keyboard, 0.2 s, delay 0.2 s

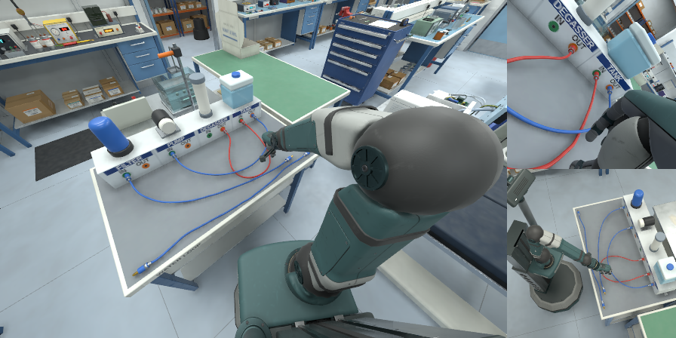R 72 536 516, 13 98 17, -38 -11 92, 17, tips 15 24 124, 15 69 125, 7 44 74. Base. Camera 632, 0 79 61, 100 0 0

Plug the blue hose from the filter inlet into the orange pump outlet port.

> d25 f17 w7 i1 q4 l6 x1
